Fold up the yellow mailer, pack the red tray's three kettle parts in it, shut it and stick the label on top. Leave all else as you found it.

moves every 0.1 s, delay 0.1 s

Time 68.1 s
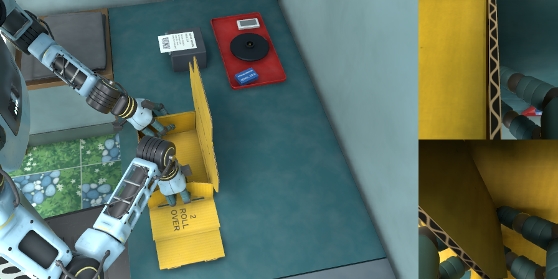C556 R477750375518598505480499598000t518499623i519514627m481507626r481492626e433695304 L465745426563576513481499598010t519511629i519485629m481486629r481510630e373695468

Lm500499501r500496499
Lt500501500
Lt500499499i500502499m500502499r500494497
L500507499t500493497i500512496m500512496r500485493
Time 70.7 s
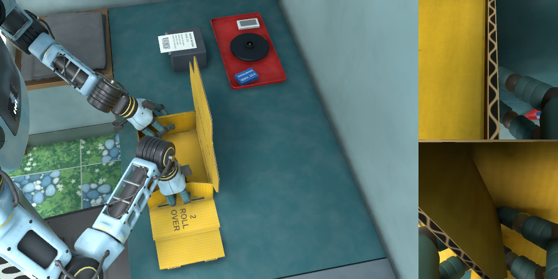C556 R477750375518598505480499598000t518499623i519514627m481507626r481492626e433695304 L465746426562577512482499598003t518508628i519489628m481489628r481509629e374695468

L500507498
L500506498
hold
hold
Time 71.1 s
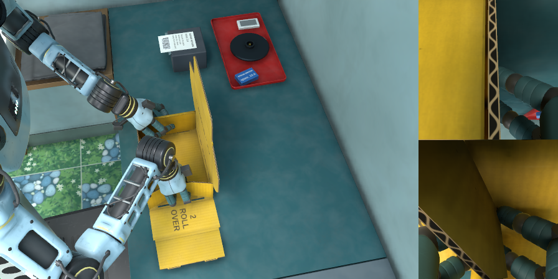C556 R477750375518598505480499598000t518499623i519514627m481507626r481492626e433695304 L465746426562577513481499598004t518508628i519489628m481489628r481509629e373695468

hold
L500503498
L500499498503499498500
L500499498504499498500
L500500498505499498500
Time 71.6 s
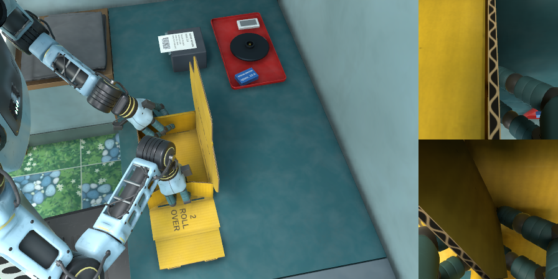C556 R477750375518598505480499598000t518499623i519514627m481507626r481492626e433695304 L465745426562577513481498598004t519508628i519489628m481489628r481509629e373695468

L500503498505500498500
L500506498
L500509497
L500512498
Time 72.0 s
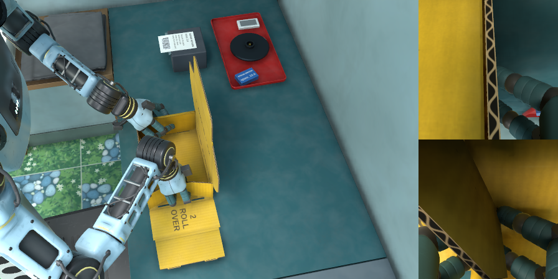C556 R477750375518598505480499598000t518499623i519514627m481507626r481492626e433695304 L465745426562577514482496598004t519508628i519488628m481489628r481509629e374695467

L500515498
L500517498
L500517498503498498500
L500516498
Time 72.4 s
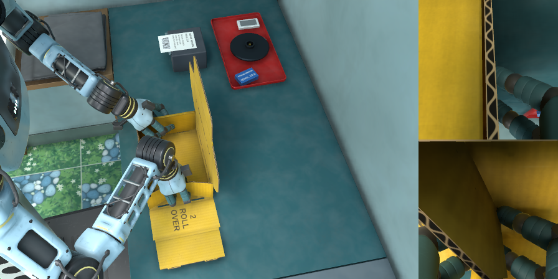C556 R477750375518598505480499598000t518499623i519514627m481507626r481492626e433695304 L465746426562577514483496598004t518508628i519488628m481490628r481509629e374695467

L500512498
L500507498
L500506498
hold
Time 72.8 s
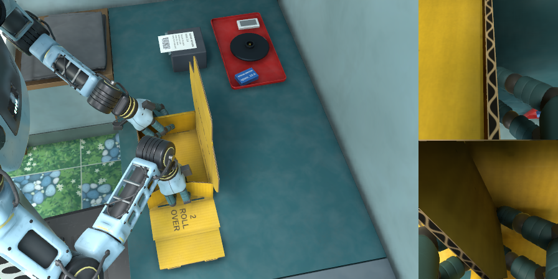C556 R477750375518598505480499598000t518499623i519514627m481507626r481492626e433695304 L465746426562577514482496598004t518508628i519488628m481489628r481509629e374695467

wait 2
L502502498
L504499498
L508498499
L512499500504499498500
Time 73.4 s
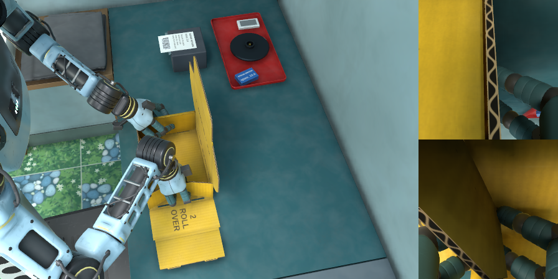C556 R477750375518598505480499598000t518499623i519514627m481507626r481492626e433695304 L465745426562577515482496598004t519508628i519488628m481489628r481509629e374696467

L512502500
L509506500
L505510500505498498500
L504513500
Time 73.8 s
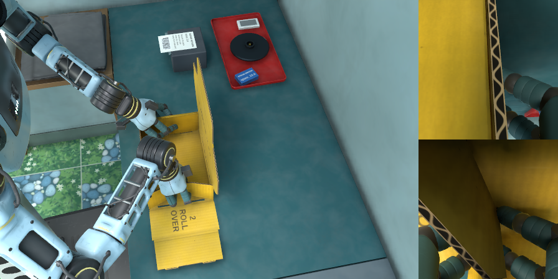C556 R477750374518598505480499598000t518499623i519514627m481507626r481491626e433695304 L468745426562577514484495599004t519507628i519488628m481489628r481508629e376696467

L504514500505497498500
hold
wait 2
L503508500503498497500t500491496i500517492m500516492r500479489
L502503499501500496500t500497499i500506498m500506498r500493497
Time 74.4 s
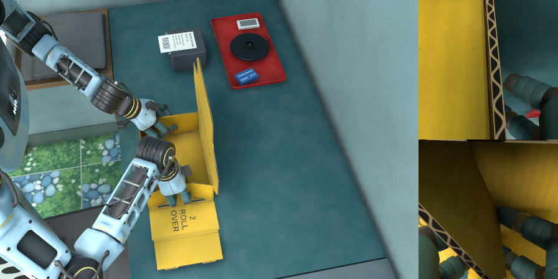C556 R477750375519598505481499598000t518499623i519514627m481507626r481491626e433695304 L467746426562578514484494599004t519507628i519488628m481489628r481508629e376696467

L503499499499500496500t500501500i500499500m500499500r500501500
L505496499498499496500t500502500i500497500m500497500r500502500
L509496500498499497500
L513498501
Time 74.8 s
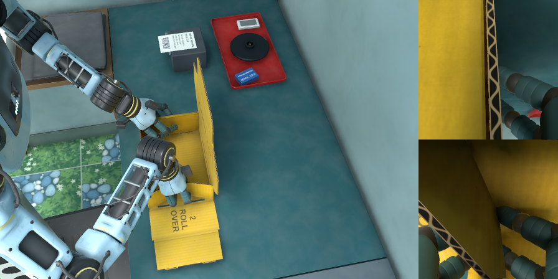C556 R477750375518598505481499598000t518499623i519514627m481507626r481491626e433696304 L468745426563577511485497599010t519510629i519485629m481487628r481512630e375695468

L511500501r500499499
Lt500499499
L504500500
Lr500498499
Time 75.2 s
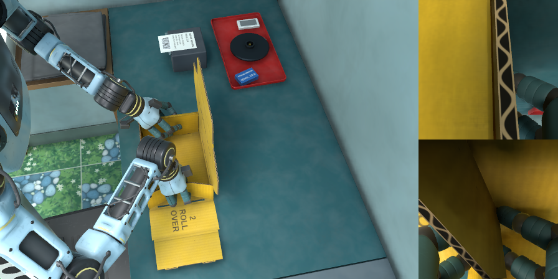C556 R477750375518598505480499598000t518499623i519514627m481507626r481491626e433695304 L471744426564576511485498599012t519511628i519483629m481486628r481512630e377695468

Lt500498499i500502499
hold
Lt500506503i500495502m500499503r500503501
hold
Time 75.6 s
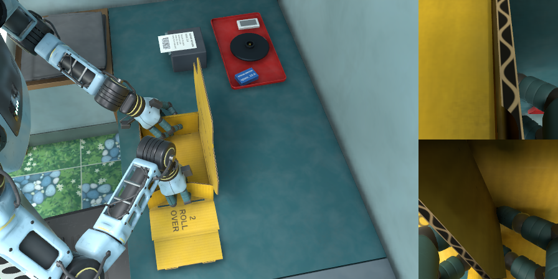C556 R477750375518598505480499598000t518499623i519514627m481507626r481491626e433695304 L471744426564576511485498599014t519512629i519483629m481485629r481513630e377695467

L500501499m500500502
Lt500501500i500499500m500499500r500500501
L499501500t500492497i500513496m500512495r500488495
Lt500484493i500525490m500523488r500476488
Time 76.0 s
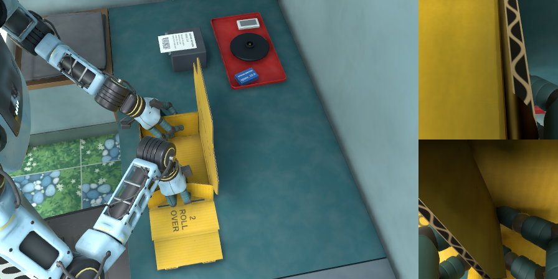C556 R477750375518598505480499598000t518499623i519514627m481507626r481491626e433695304 L471744426564576511485498599019t519515630i519480630m481485630r481514631e377695467

Lt500480490i500531484m500530483r500470482
Lt500485492i500520489m500524486
Lt500486493i500518491m500523487
L499500499500500499500t500489495i500514493m500519489r500477487
L499501499t500493498i500508498m500513494r500483492
L499503499t500496499i500503499m500509496r500488494
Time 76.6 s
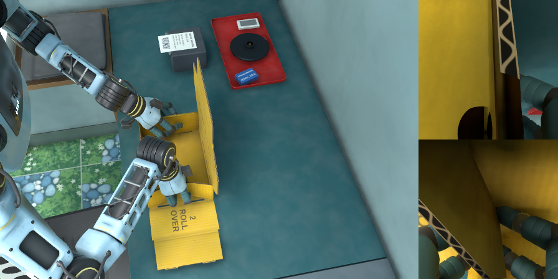C556 R477750375518598505480499598000t518499623i519514627m481507626r481491626e433695304 L471744426564576512484498599004t519510628i519490627m481491628r481510629e377695467

L499505499t500498500i500500501m500506498r500491496
L499508499t500499500i500498501m500503499r500493497
Lt500501500i500496501m500502499r500495498
Lt500501500i500496501m500501499r500496498
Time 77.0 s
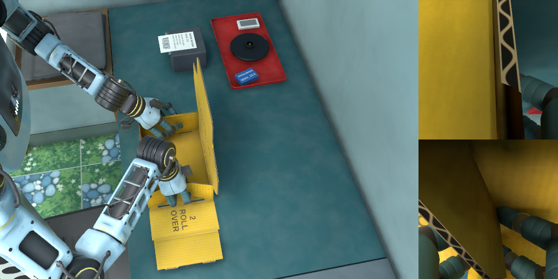C556 R477750375518598505480499598000t518499623i519514627m481507626r481491626e433695304 L471745426564576512484498599007t519511629i519488629m481490629r481511629e377695467

Lt500501500i500498500m500499500r500497499
L500507500i500499500r500497499
Lt500501500r500498499
L500506500i500499500
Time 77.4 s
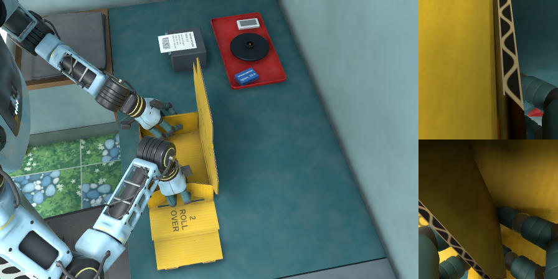C556 R477750375518598505480499598000t518499623i519514627m481507626r481491626e433695304 L471745426563577511484498599011t519512629i519485629m481488629r481512630e377695467

Lt500501501r500498500
Li500499501
Lm500500501
hold
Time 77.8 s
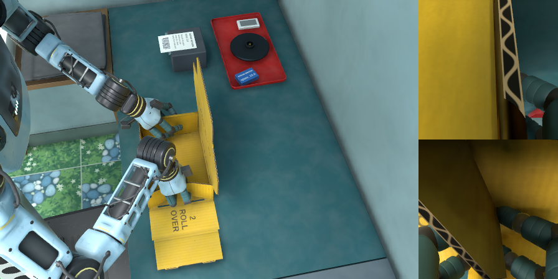C556 R477750375518598505481499598000t518499623i519514627m481507626r481491626e433695304 L471745426563577511485499599014t519514630i519484630m481487629r481513630e377695467

Lr500498499
Lm500501500
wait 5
L500505500t500498499i500503499m500504498r500495498
L500504500t500492497i500513495m500514494r500485494
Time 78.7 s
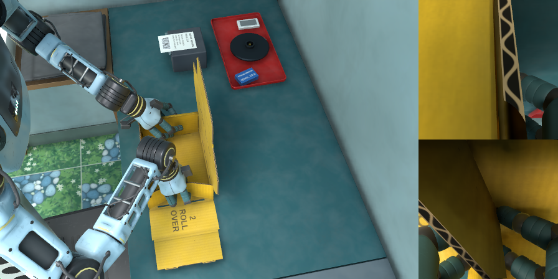C556 R477750375518598505481499598000t518499623i519514627m481507626r481491626e433695304 L471745426563577511485499599014t519513630i519484630m481487630r481513630e377695467

Lt500485492i500523488m500524487r500475486
Lt500484491i500524487m500525485r500472483
L500507499i500519489
L500509499t500486493i500519490
L500511499
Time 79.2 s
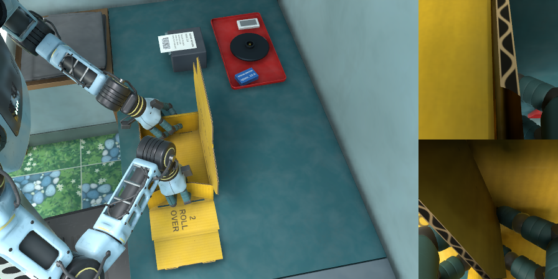C556 R477750375518598505480499598000t518499623i519514627m481507626r481491626e433695304 L471745426562577511484498599004t519510628i519490628m481491628r481510629e377695467

L500513499i500520488m500523486r500474484
L500514499
L500515499
hold
hold
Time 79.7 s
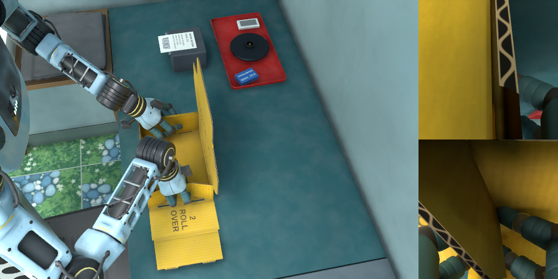C556 R477750375518598505481499598000t518499623i519514627m481507626r481491626e433695304 L471746426562578511485499599003t519510628i519490627m481491628r481510629e378695467

L500511499
L500507499
L500506499
hold
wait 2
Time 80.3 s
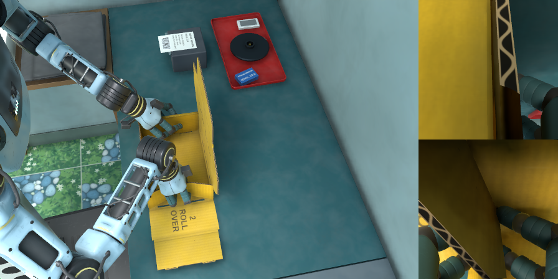C556 R477750375518598505480499598000t518499623i519514627m481507626r481491626e433695304 L471746426562577511485498599004t519510628i519490627m481491628r481510629e378696467

L500503499
L500500499502500497500
L500499499503500497500
L500500499505500497500
R497509499 L500503499
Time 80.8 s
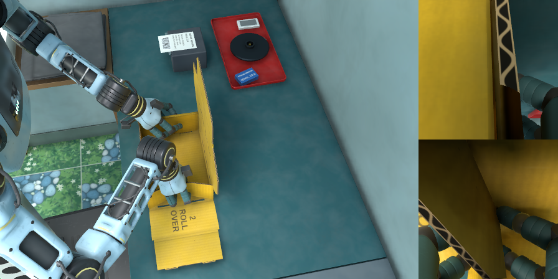C556 R477750375518598505480499598000t518499623i519514627m481507626r481491626e433695304 L471745426562577512485497599004t519509628i519490628m481491628r481510629e378696467

R497507499 L500507499
L500508499
R497507499
L500508499
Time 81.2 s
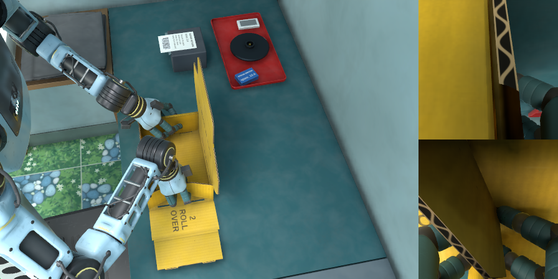C556 R477750374518598505480499598000t518499623i519514628m481507626r481491626e433695304 L471745426562578513485496599004t519509628i519490628m481491628r481510629e378696467

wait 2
L500509499t500489495i500518491m500520489r500477487
L500511499t500492496i500513494m500515492r500481490
L500513499t500495498i500509496m500511494r500485493
L500515499t500497499i500506498m500509496r500488495
L500517499t500498499i500504498m500507497r500490496
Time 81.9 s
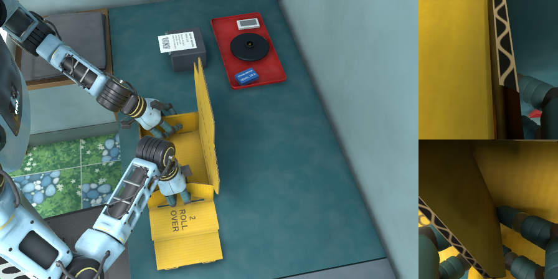C556 R477750374519598504481499598000t518499623i519514628m481507626r481491626e433695304 L471746426562578512485496599005t519510628i519489628m481491628r481511629e378696467

L500519499t500498499i500503499m500505498r500491496
Lt500499500i500502500r500492497
Li500501500m500503499
R501501500500500500500 L502501500500500500500
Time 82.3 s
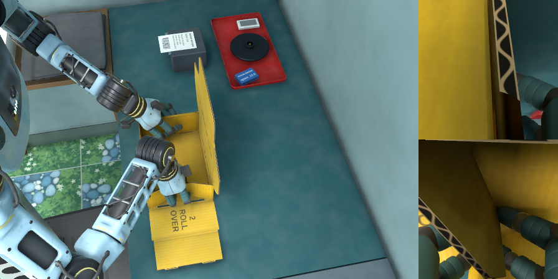C556 R477750374519598504481499598000t518499623i519514628m481507626r481491626e433695304 L471746426561579512486496599007t519511629i519489628m481491628r481512629e378696467

L502500500r500492497
hold
hold
hold
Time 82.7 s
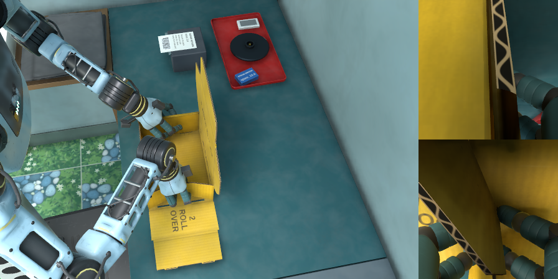C556 R477750374518598505481499598000t518499624i519514629m481507626r481492626e433696303 L471746426559580511487496599007t519511629i519488628m481490629r481512630e379696467

Lt500499499
Ri500492498 L500500499501499496500r500493498
L501498499502498493500i500501500r500494498
R500502501500500501500 L501496499503498491500
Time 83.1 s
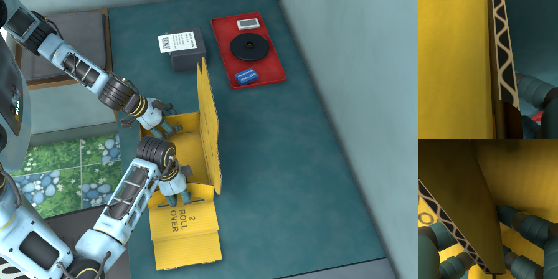C556 R477750374518598505481499598000t518499624i519514629m481507626r481491626e433695303 L471746426560579511486496599007t519511629i519488629m481490629r481512630e378696467

R500501501499500503500 L500497499503498491500
R500501501499500505500 L500498498i500501499
R500500501499500506500 Lt500500501
R501500501499500506500
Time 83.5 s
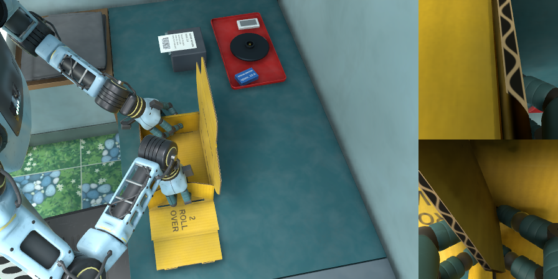C556 R477750374515599504481499598000t518499624i519514629m481507626r481492626e434695305 L471745426565575513485496599008t519511629i519487629m481489629r481512630e377696467

hold
R500501500
Lt500499499
hold
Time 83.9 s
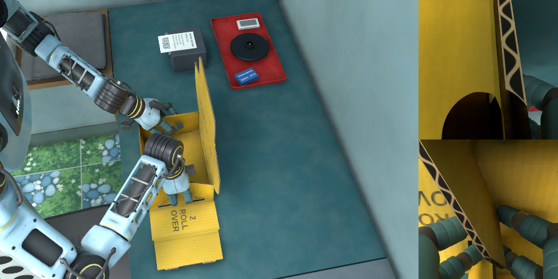C556 R477749374511599503481499598000t518498624i519514629m481507626r481492626e434695306 L471744426565575514484496599008t519511630i519488628m481490629r481512630e377696467

hold
hold
L500505499
L500508499
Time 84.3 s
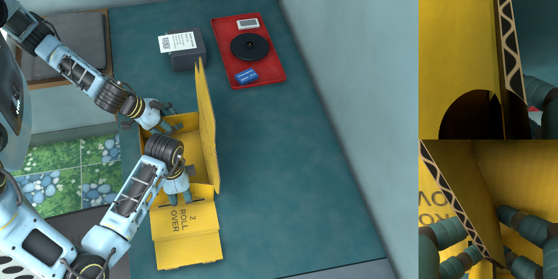C556 R477749374511599503481499598000t518498624i519514629m481507626r481492626e434695306 L471745426565575514484496599008t519511629i519488628m481490629r481512630e377696467

L500511499500500498500
L500513499
L500514499m500503499
L500515500501499497500
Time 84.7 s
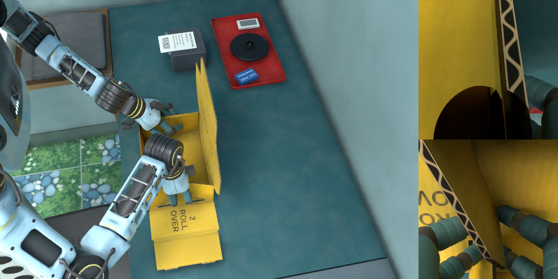C556 R477749374511599503481499598000t518499624i519514629m481507626r481492626e434695306 L471745426564576512485496599008t519512629i519488628m481490629r481512630e377696467

L500515500m500502499
L500513500
L500509500
L500505501
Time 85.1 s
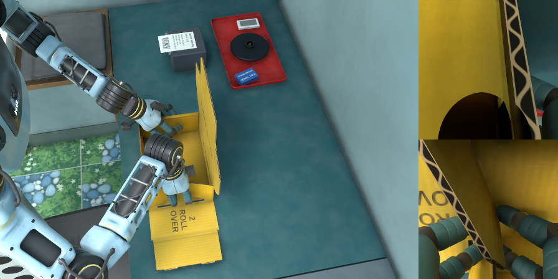C556 R477750374511599503481499598000t518499624i519514629m481507626r481492626e434695306 L471746425563577513485496599008t519512629i519488628m481490629r481512630e378696466

hold
hold
L500505500
hold
hold
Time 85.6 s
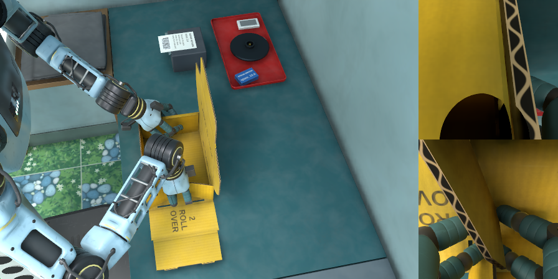C556 R477750374510599503481499598000t518498624i519514629m481507626r481492626e434695306 L471746426563576513484496599007t519512629i519489628m481490629r481512630e377696466

Rt500505497i500494498m500493496r500510495 L500508500t500497499i500503499m500506498r500490496
Rt500502499i500498499m500498499r500503498 L500510500t500490496i500513495m500515493r500481491
R500500501500500499500t500499500i500501500m500501500r500499500 Lt500484492i500521488m500524486r500472484
R500496500500500500500t500497500i500503500m500503500r500497500 Li500520489
R501479494501501503500t500495500i500505500m500505500r500496500
R503460487502502506500t500475504i500519501m500522503r500479503
R504446480503502508500t500471506i500519501m500524504r500474504 Lr500473484
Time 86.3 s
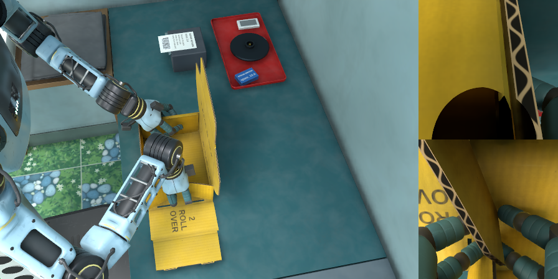C556 R477746373509599504481498598009t518493625i519518630m481511626r481487626e435694304 L471746426563577513484496599004t519510628i519491627m481491628r481511630e378696466

R504444475505502509500t500476505i500516501m500521504r500479504
R506455465510501509500t500487502m500512502r500489502 L500510501
R507470456515501508500m500506501
R509485448519500507500m500503500r500498500
